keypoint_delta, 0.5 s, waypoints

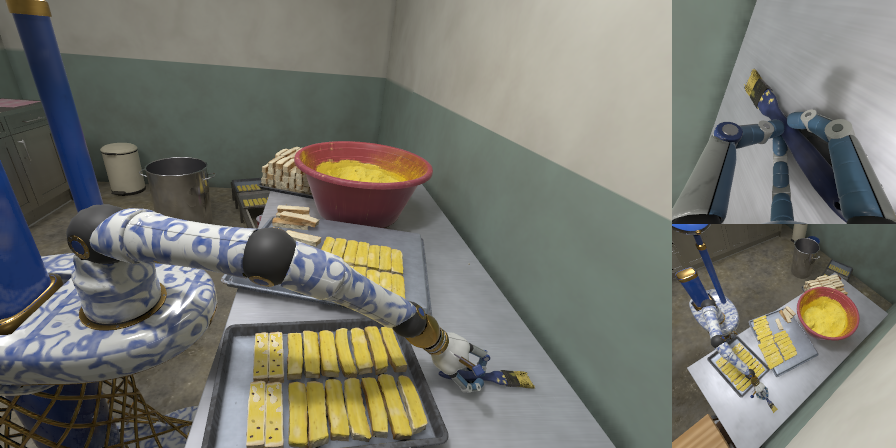R 377 647 512, 77 64 1, -64 77 -2, 11, tips 0 -8 141, 16 4 145, -16 3 144. Base. Camera 1489, 3 47 88, 100 -7 0

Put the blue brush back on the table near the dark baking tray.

R500510499493508502508491503t500501500i486497494m515497493 B500500500
